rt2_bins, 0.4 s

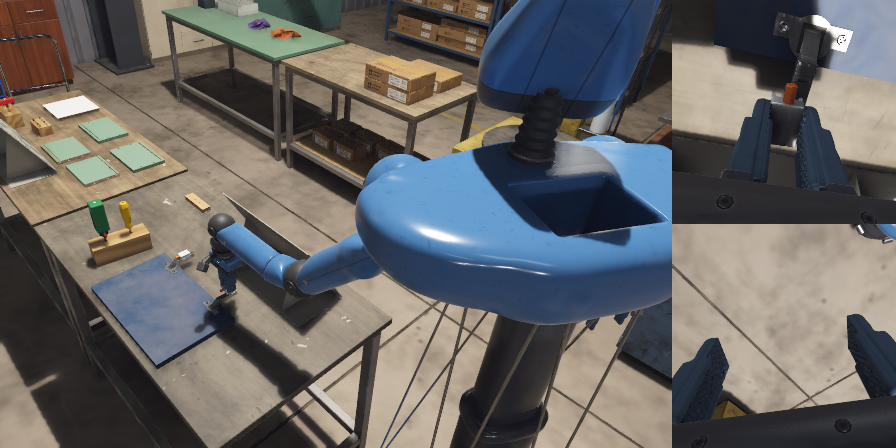R 185 -580 38, 0 0 -100, 0 100 0, 94. L 547 529 86, -1 0 -100, 86 51 -1, 23. Base. Camera -640 554 1166, 78 -24 -59, -26 -96 4

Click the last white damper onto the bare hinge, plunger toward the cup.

0 128 128 128 128 128 128 0 133 133 125 126 127 122 254 128 128 128
